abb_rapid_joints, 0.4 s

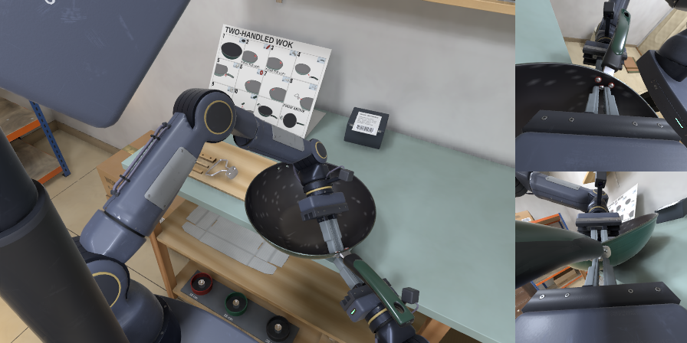R joints 72 72 40 120 63 40 18, 424 -128 55, 54 84 7, 81 -50 -29, 7. L joints -15 67 1 69 32 78 78, 445 -102 68, -57 -62 -54, -82 45 35, 9. Torso joints 527. Base. Camera -70 -199 746, 64 38 -67, 51 -86 0
T_ROB_R: MoveAbsJ [71.5,71.5,40.5,120.1,63.3,39.8,17.7], vmax, fine, tool0;
T_ROB_R: g_MoveTo 7.1;
T_ROB_L: MoveAbsJ [-15.0,67.2,0.8,68.6,32.5,78.0,77.6], vmax, fine, tool0;
T_ROB_L: g_MoveTo 8.7;
Set_torso [527.0];
Set_base [0.0,0.0,0.0];

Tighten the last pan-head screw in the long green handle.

T_ROB_R: MoveAbsJ [71.0,71.8,41.1,120.2,63.9,39.2,17.4], vmax, fine, tool0;
T_ROB_R: g_MoveTo 4.5;
T_ROB_L: MoveAbsJ [-15.3,67.1,0.9,69.4,32.7,77.0,77.6], vmax, fine, tool0;
T_ROB_L: g_MoveTo 6.1;
Set_base [0.0,0.1,0.0];
